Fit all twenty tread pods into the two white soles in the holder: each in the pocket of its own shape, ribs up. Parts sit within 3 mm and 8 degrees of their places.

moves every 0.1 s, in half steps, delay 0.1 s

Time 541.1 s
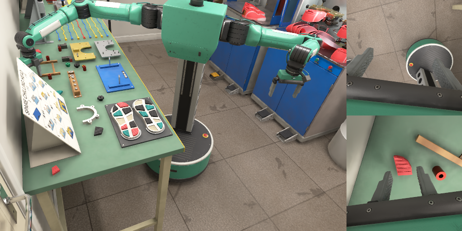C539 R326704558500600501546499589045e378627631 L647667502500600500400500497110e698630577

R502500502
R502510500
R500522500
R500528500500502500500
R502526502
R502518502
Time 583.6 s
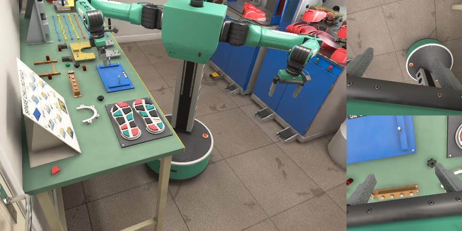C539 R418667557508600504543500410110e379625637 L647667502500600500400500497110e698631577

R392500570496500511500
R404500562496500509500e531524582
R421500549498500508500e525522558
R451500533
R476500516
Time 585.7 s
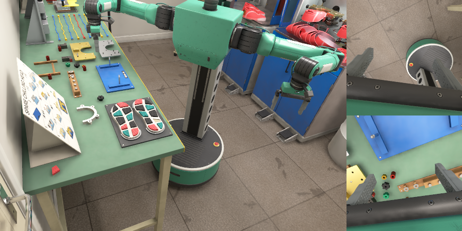C539 R407668595500600500522500402110e419631682 L640667469500600500402500519110e706631535

B513555430
B515558426
B515561422
B516563419
B516564417
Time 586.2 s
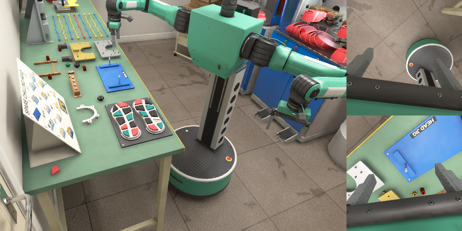C539 R432668615500600500495500400110e466631696 L621667431500600500411500545110e703631478

B517565416
B517566415
B517566415
B516566416
B516564418
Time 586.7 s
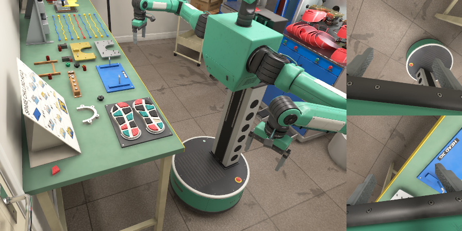C539 R466667629500600500464500407110e523631696 L588667395500600500429500570110e681631415

B516563420
B515561422
B514558425
B514555430
B512551435
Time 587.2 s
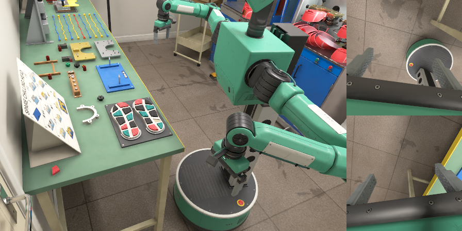C539 R499667632500600500438500421110e574631679 L550667372500600500452500588110e643631364

B511547440
B510543445
B509538451
B507533458
B505527465
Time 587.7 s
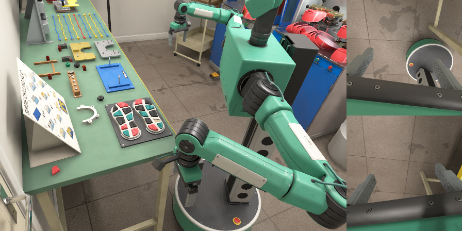C539 R523667628500600500423500436110e607631658 L518667364500600500471500596110e606631336

B504522472
B503516480
B502510488
hold
hold
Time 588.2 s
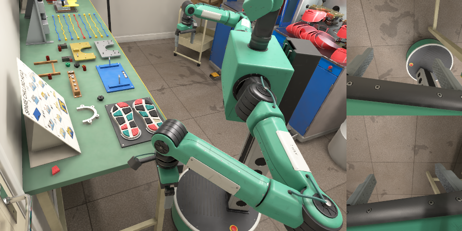C539 R532667625500600500419500442110e620631646 L506667362500600500479500598110e589631326

hold
hold
hold
hold
L498498502500496500460
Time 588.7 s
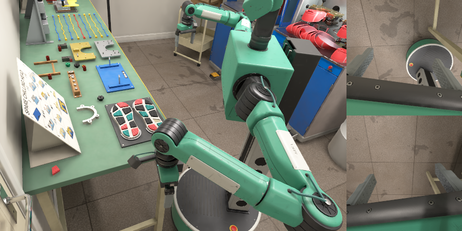C539 R532667626500600500419500442110e620631646 L506667363500600500479500598110e589631326

L493498505500488500460
L482498509502470500460
L469500514502452502460
L458500518502438502500
L451498523504428503500
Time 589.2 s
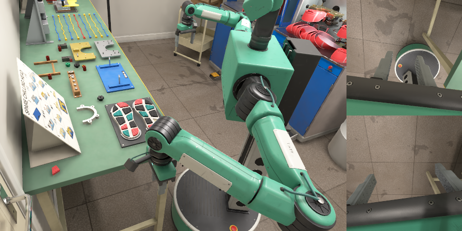C539 R532667626500600500419500442110e620631646 L501667365500600500454499589041e584629325

L446498524506424501500
L447498522506422501500
L447498522504422501500
L448498524504424501500
L446498524506424501500
